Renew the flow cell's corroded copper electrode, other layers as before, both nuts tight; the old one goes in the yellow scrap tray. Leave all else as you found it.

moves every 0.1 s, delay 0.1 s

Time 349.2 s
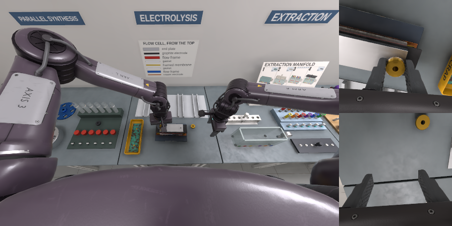C558 R559649315500600500500500600070e616550281 L490656322500600500400500497029e434539309 E500557

L499499500501554500500e500503501
L499499500501554500500
L499499500500554500500e502498500
L499499500500554500500e497504500
L499499500500554499500e499502500
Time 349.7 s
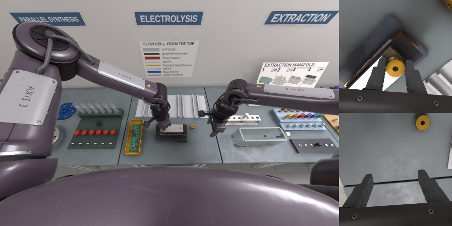C558 R559649315500600500500500600070e616550281 L490656322500600500447500585029e436537308 E500557

L499499500500555499500e500500500
L499499499500555500500e502501501
L499499499500554500500e502502501
L500499499500554500500e500501500
L499499499500552500500
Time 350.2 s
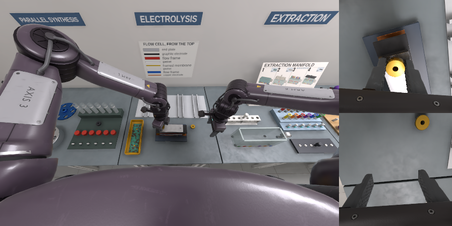C558 R559650315500600500500500600070e616550281 L490657322500600500546500589029e435538308 E500557

L499499499500535500500
L499499499500514500500
hold
hold
L499499499500500500510
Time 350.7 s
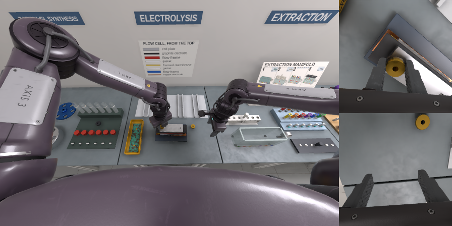C558 R559649315500600500500500600070e616550280 L490656322500600500584500554029e437535308 E500557

L499499499500500500508
hold
hold
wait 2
L499499499500491500500
L499500499500470500500
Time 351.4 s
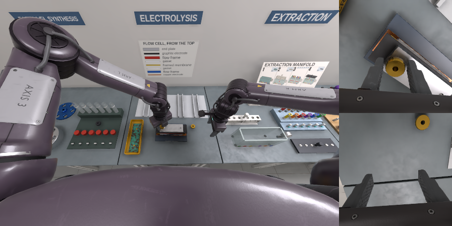C558 R559649315500600500500500600070e616550281 L490656322500600500584500554037e437535308 E500557

L499500498500453500500
L499499499500447500500
L499499499500446500500
L499500499500446500500
L499500499501446500500
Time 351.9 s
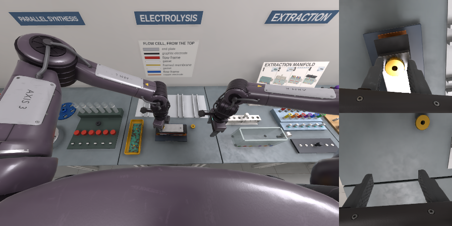C558 R559649315500600500500500600070e616550280 L490656322500600500518500598037e431543308 E500557

L499500498501446500500
L499499498500446500500
L499499499500447500500
L499500499500447500500
L499500499500446500500e498513499
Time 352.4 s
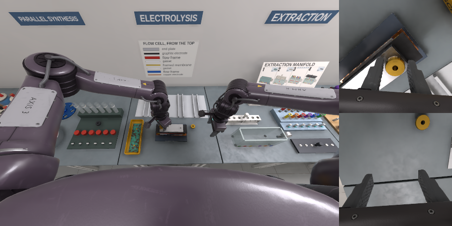C558 R559649315500600500500500600070e616550280 L490656322500600500425500566037e426552308 E500557

L499499499500446500500
L499499499500446500500
L499500499500446500500
L499500499501446500500e500509499
L499499499500446500500e503499501
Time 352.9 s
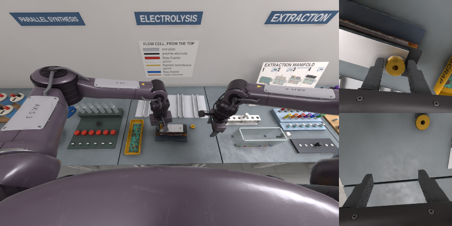C558 R559649315500600500500500600070e616550281 L490656322500600500405500468037e423560307 E500557

L499499499500446500500
L500499499500446500500e503499501
L499500498500446500500
L499499499500446500500e503499501
L499500499500446500500
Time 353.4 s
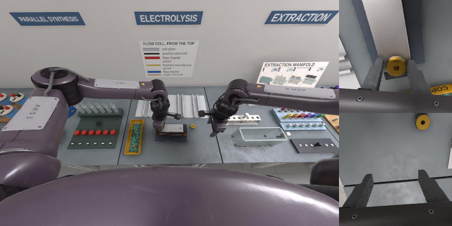C558 R559649315500600500500500600070e616550281 L490656322500600500479500402037e423561306 E500557

L499499499500446500500e500500500
L498500498500446500500e502497501
L499499499500455500500
L499499499500476500500
L499499499
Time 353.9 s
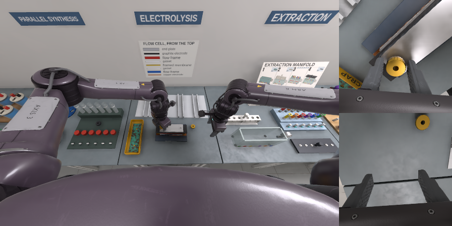C558 R559649315500600500500500600070e616550281 L490656322500600500570500428037e423561306 E500557

hold
hold
L499500499500500500464
hold
hold
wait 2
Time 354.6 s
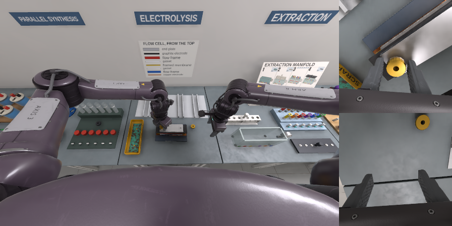C558 R559649315500600500500500600070e616550280 L490656322500600500574500433037e423561306 E500557

L499499499
hold
hold
L499499499500509500500
L499499499500530500500
L499499499500547500500
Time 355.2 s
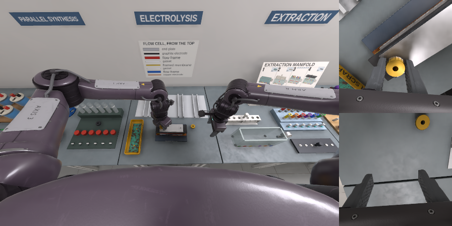C558 R559649315500600500500500600070e616550281 L490656322500600500570500429029e423561306 E500557

L499499499500553500500e506486503
L499499499500554500500
L499499499500554500500
L499499499500554500500e507485502
L499499500500554500500
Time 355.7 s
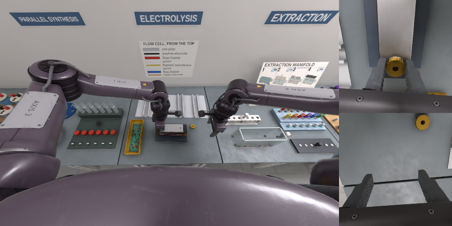C558 R559649315500600500500500600070e616550281 L490656322500600500481500402029e426555308 E500557

L499499500500554500500
L499499500500554500500e508483502
L499499500500548500500
L499499500500534500500
L499499500500523500500
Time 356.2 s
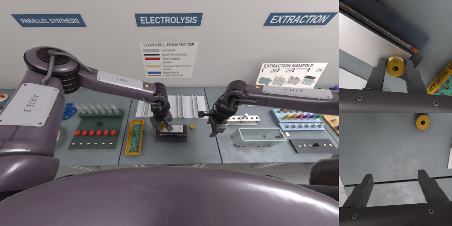C558 R559651315500600500500500600070e616551281 L490658322500600500407500464029e430548309 E500557

L499499500500519500500
L499499500500518500500
L499499500500517500500
L499499500500523500500
L499499500500537500500e509487499
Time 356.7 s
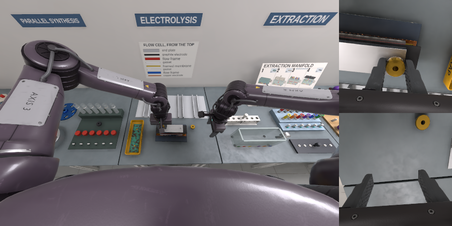C558 R559651315500600500500500600070e616551281 L490658322500600500400500502029e431545309 E500557

L499499500500549500500
L499499500500553500500e508489499
L499499500500554500500e504496500
L499499500500555500500e501502501
L499499500500549500500
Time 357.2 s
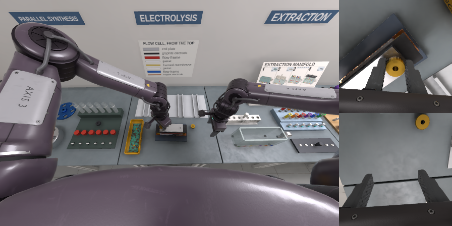C558 R559649315500600500500500600070e616550281 L490656322500600500438500579029e435537308 E500557

L499499500500534499500e500500500
L499499499500523500500e496504500
L499499499501519500500
L499499499500518500500
L499499499500500500500
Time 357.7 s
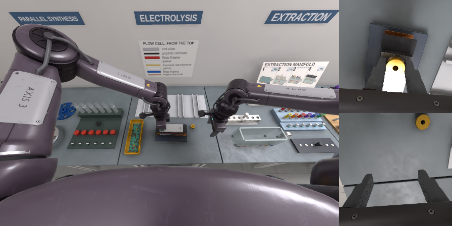C558 R559649315500600500500500600070e616550281 L490656322500600500496500600028e435538308 E500557

hold
hold
hold
hold
L499499499500503500500
L499499499500522500500e501500500
